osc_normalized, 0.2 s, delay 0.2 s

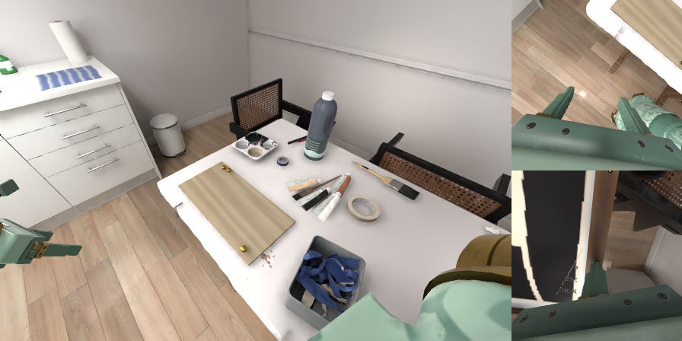R -417 -481 805, 2 -1 -100, -82 -57 -1, 0. L 538 234 939, 28 -31 -91, -76 -65 -1, 80. Base. Head -29 44. Camera 143 -39 1364, 63 -35 -69, -48 -88 0

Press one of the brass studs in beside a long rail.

[0.003, 0.001, -0.022, 0.002, 0.002, -0.005, 1.00, 0.000, 0.000, 0.000, 0.000, 0.000, 0.000, -0.45, 0.000, 0.000, 0.000, 0.000, 0.000]
